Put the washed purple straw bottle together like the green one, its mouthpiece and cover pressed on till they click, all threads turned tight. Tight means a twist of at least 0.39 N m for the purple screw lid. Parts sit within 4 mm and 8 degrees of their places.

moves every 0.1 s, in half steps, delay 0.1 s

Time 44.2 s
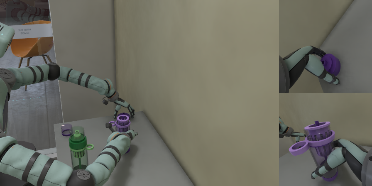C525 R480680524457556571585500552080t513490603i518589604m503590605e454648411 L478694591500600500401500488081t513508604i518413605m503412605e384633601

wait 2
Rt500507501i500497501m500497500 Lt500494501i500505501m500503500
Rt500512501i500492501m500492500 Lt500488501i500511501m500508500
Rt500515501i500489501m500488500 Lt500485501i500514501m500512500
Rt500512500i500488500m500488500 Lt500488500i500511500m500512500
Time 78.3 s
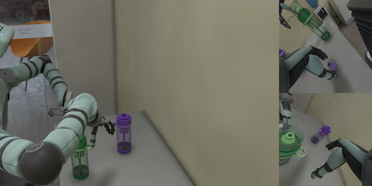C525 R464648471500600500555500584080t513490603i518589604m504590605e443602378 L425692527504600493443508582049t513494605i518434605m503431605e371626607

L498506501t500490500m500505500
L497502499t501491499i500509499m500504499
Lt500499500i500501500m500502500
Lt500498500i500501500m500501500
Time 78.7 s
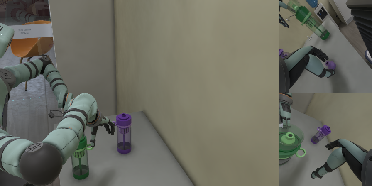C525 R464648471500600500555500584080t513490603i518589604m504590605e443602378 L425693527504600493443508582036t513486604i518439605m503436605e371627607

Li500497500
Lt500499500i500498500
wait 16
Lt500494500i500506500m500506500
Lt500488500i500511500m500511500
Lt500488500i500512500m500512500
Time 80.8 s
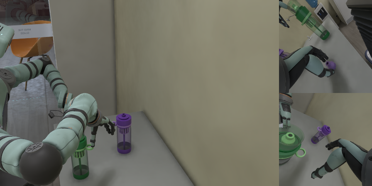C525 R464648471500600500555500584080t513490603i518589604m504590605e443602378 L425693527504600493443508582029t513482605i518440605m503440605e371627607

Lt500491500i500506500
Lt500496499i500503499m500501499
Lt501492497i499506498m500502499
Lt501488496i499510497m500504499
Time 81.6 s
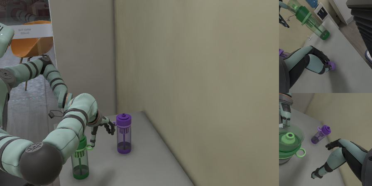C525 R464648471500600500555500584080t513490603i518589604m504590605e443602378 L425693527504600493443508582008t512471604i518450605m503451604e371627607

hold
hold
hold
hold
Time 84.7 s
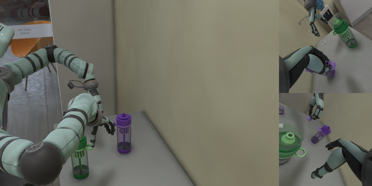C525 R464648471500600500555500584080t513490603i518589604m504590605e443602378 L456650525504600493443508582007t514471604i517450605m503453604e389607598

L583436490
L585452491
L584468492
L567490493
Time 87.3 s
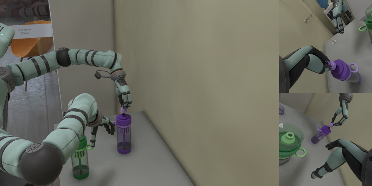C525 R464648471500600500555500584080t513490603i518589604m504590605e443602378 L482641522504600493443508582007t512471604i517450605m503453604e407607582

hold
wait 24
L497502499
L497508499
L496508499
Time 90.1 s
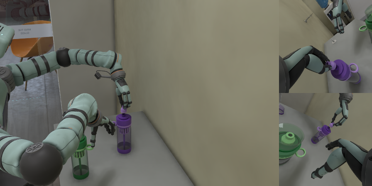C525 R464648471500600500555500584080t513490603i518589604m504590605e443602378 L482642522504600494443508582007t512471604i517450605m503453604e407607582

L496506499e500500500
L496504501
hold
L498498501
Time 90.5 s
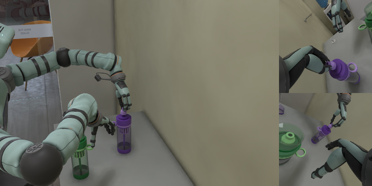C525 R464648471500600500555500584080t513490603i518589604m504590605e443602378 L482643522504600493443508582007t512471604i517450605m503453604e407607583

hold
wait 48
L496498499
L496500499
L496502501
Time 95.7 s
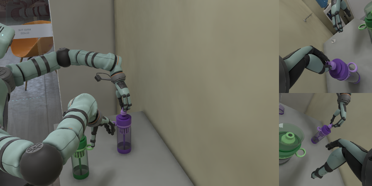C525 R464648471500600500555500584080t513490603i518589604m504590605e443602378 L482644522504600493443508582007t512471604i517450605m503453604e407607583

L498506501
L498508501
L496510501
L496512501
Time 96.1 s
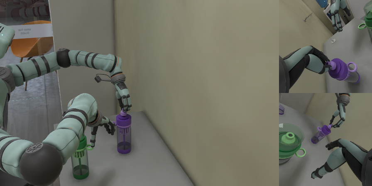C525 R464648471500600500555500584080t513490603i518589604m504590605e443602378 L482645522505600493443508582007t512471604i517450605m503453604e406608583

L498516501
L498518501
L498520501
L498520501
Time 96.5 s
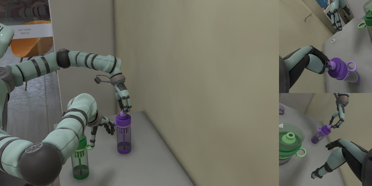C525 R464648471500600500555500584080t513490603i518589604m504590605e443602378 L482646522505600493443509582007t511471604i517450605m503452604e407609583

L499522503
Lt502488496i500508497
hold
hold
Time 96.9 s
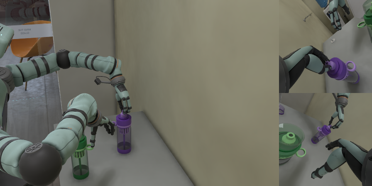C525 R464648471500600500555500584080t513490603i518589604m504590605e443602378 L482647522505600493443508582008t511471604i517450605m503451604e407610583

hold
hold
hold
hold
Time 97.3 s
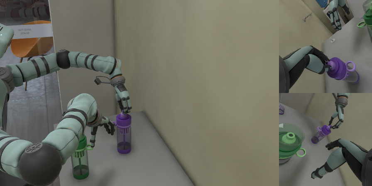C525 R464648471500600500555500584080t513490603i518589604m504590605e443602378 L482647522505600493443508582008t511470604i518450605m503451604e407610583

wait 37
L498510501t502491497i500507498m500502499
L498504501t501497499i500502499m500501500
L498500501t500501500i500499500m500499500
L498498501500502500500t500501500i500499500
Lt500502500i500498500m500498500
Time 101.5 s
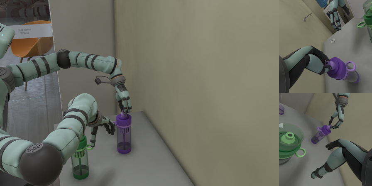C525 R464648471500600500555500584080t513490603i518589604m504590605e443602378 L482647522504600493443508582010t511472604i518448605m503450604e407610583

Lt500503500i500498500m500497500
Lt500507500i500494500m500494500
L498496501t501514500i500489500m500488501
L498492501t501517500i500485500m500484501
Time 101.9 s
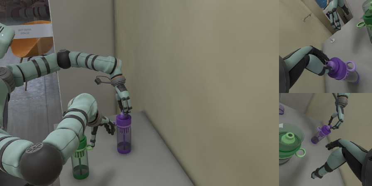C525 R464648471500600500555500584080t513490603i518589604m504590605e443602378 L482647522504600493444508582024t511479604i518442605m503443604e407610583

L496484499t501518500i500483500m500482500
L488466502t501517500i500482500m500482500
L476452504500502500500i500488500
L444464508502504499500t500507500
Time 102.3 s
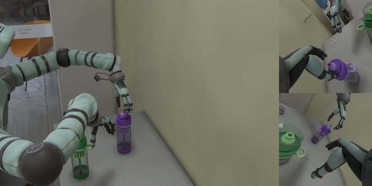C525 R464648471500600500555500584080t513490603i518589604m504590605e443602378 L480641522505600493444508583066t513499604i518421605m503422605e405606584

L411486512503506501500
L397504519501506502500e437488554
L395514521501506502500
L399522524503506503500
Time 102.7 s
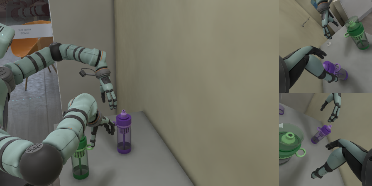C525 R464648471500600500555500584080t513490603i518589604m504590605e443602378 L460640525505600495447507585070t512502604i518419605m503420605e391603595

L401528526503506503500
L404534529501508504500
L408538534501508504500
L411542537501506504500
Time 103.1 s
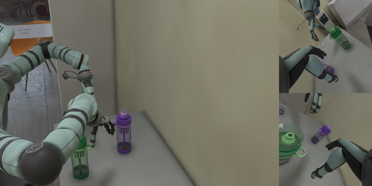C525 R464648471500600500554500584080t513490603i518589604m504590605e443602378 L439648532504600496451505587070t512502604i518419605m503420605e375605604

L414548540503506503500
L419554543503506503500
L425556547503508503500
L432562549
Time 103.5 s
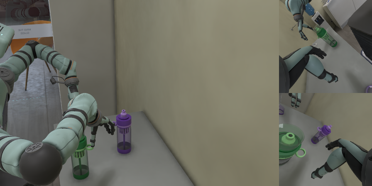C525 R464648471500600500554500584080t513490603i518589604m504590605e443602378 L422660541502600498456503590070t512502604i518419605m503420605e356606609

L441564551503506501500
L450564552503508503500
L458562551503506503500
L468554544503504501500
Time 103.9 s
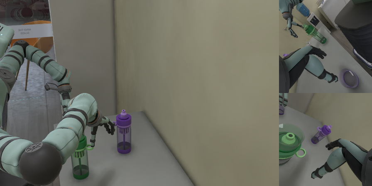C525 R464648471500600500555500584080t513490603i518589604m504590605e443602378 L410674552501600499460501591070t512502604i518419605m503420605e344606609

L479540534
L488520516501502502500
L495504504
hold
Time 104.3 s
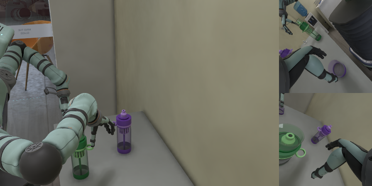C525 R464648472500600500555500584080t513490603i518589604m504590605e443602378 L408680557500600500461501592070t512502604i518419605m503420605e341606609

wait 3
L500496500
L501496497
hold
hold
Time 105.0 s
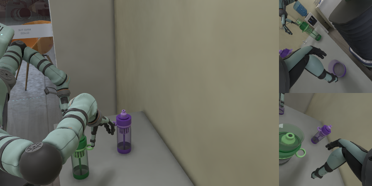C525 R464648472500600500555500584080t513490603i518589604m504590605e443602378 L408680557500600500461500592070t512502604i518419605m503420605e342606609

hold
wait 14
L498512501
L499526503
L498536501
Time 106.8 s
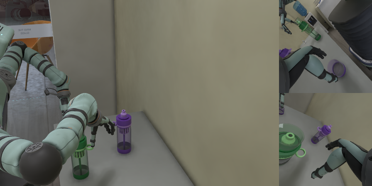C525 R464648471500600500555500584080t513490603i518589604m504590605e443602378 L408683557500600500461501592070t512502604i518419605m503420605e343608609

L498540501
L497534499e516514503
L497524499
L499510498
